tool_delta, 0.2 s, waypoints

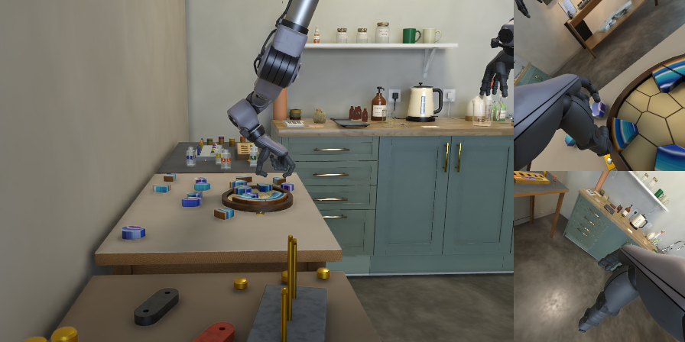R 748 73 1578, 0 100 0, -5 0 100, 96, tips 15 -12 123, 26 105 124, 5 106 125, -16 106 122, -40 102 103. L 56 331 1506, 0 100 1, -100 0 0, 29, tips 15 -16 109, 24 -76 110, 5 -44 74, -11 -40 66, -27 -38 59. Base. Camera 375, 0 20 98, 100 0 0

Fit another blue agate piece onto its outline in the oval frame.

R500500500500500500500 L486472502500500531501t499501500i500500500m500500500r500500500l500500500 B500500500
